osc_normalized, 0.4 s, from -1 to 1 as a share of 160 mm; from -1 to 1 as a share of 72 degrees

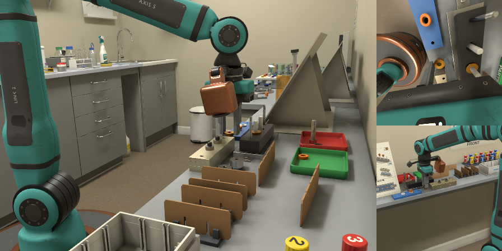R 440 339 39, 0 0 -100, 92 38 0, 25. Camera 952 -253 244, -73 65 -24, 67 74 -4

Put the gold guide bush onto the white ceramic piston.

[0.166, 0.155, 0.349, 0.000, 0.000, 0.000, 0.64]
